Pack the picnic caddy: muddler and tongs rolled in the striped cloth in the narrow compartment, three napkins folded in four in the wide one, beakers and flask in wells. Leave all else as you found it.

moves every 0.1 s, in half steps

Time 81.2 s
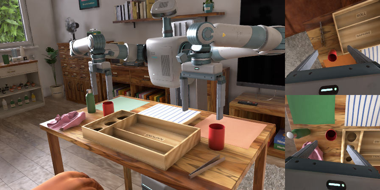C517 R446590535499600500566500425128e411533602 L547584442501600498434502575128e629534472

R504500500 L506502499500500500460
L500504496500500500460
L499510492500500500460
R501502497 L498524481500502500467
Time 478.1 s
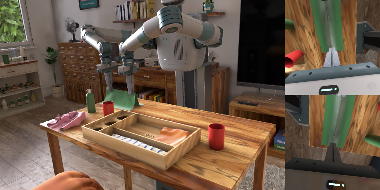C517 R443602616503600502436504423002e413509681 L479602586502600503564496577002e540505522

R513444547512500493500 L513446547511500491500
R512446549514500491500 L512448549511500491500
R513452554514500491500e512514609 L513454554512500490500
R513460557512500490500 L514464558512500490500
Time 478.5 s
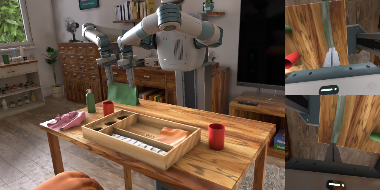C517 R445593625508599509437512424002e414506688 L480593595507599509564488576002e539503523

R515472563512500490500 L515474563512500490500e428506573
R518484566514500489500 L516486567512500490500e425512575
R515494565515500490500 L513496567512500490500
R510506554515500490500 L510508556512500490500
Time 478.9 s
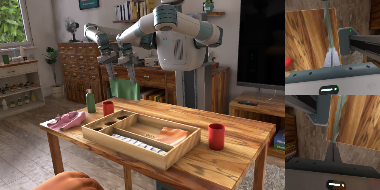C517 R447590636514598516438521425002e415507696 L482591606513598516563479575002e535503527

R505516537514500491500 L505520540512500490500
R495532512511500491500 L496534514511500491500
R487542490509500492500 L488546492509500492500
R477548472508500494500 L478552474508500494500
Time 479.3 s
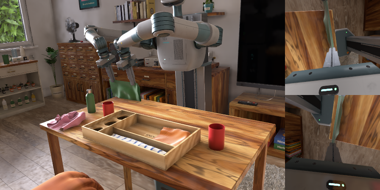C517 R446595639519596522439530426002e414510697 L481596609519596522561471573002e532510528

R471548462509500495500 L472552463508500494500
R469546456509500495500e493530495 L469548456508500494500e449560545
R466546453508500494500e493528488 L466546453509500492500e451558548
R468544451508500494500 L466546453509500492500
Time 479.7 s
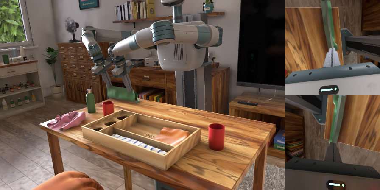C517 R440603633523593528440536428002e413512688 L476603603523593527560465572002e531519526

R468544451508500494500 L466546453509500492500
R466544453509500492500 L466546453508500494500
R466544453509500492500 L466546453508500494500
R466544453508500494500 L467546454508500494500
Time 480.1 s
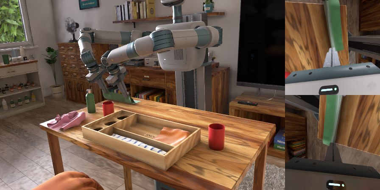C517 R434610625528590533442543431002e411515677 L469610595527591532558458570002e530528527

R467542454508500494500 L470546455509500492500
R470538457506500495500 L474542459508500494500
R475532463506500495500 L478536464506500495500
R484524471 L486526473
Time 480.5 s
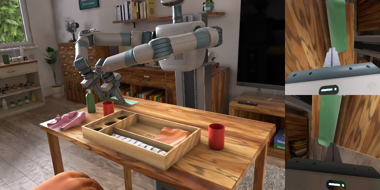C517 R429616619531588536444548432002e411519667 L464617589530588537557452567002e528537529

R492516484e497522505 L492516484502500499500
R498508491503500500500 L498510491
hold
hold
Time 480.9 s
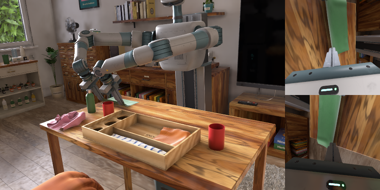C517 R428617618531587537444549433002e411519664 L463618587531588537556452567002e527539530

R503502497500500500500
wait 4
L504502499
hold
hold
R504500499500500500514 L504502499500500500514
hold
